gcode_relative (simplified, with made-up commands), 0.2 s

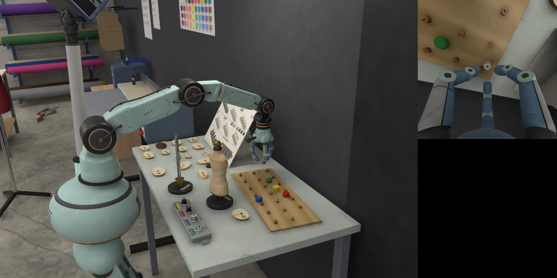R 685 28 73, -1 -1 -100, 27 96 -1, 31, tips 0 -23 146, 21 12 146, -20 12 147. Base. Camera -75 -1384 782, 32 88 -35, 93 -35 -5

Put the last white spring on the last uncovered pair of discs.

G91 G1 X1.0 Y1.1 Z-6.1 A0.0 B0.0 C0.0 S30.9
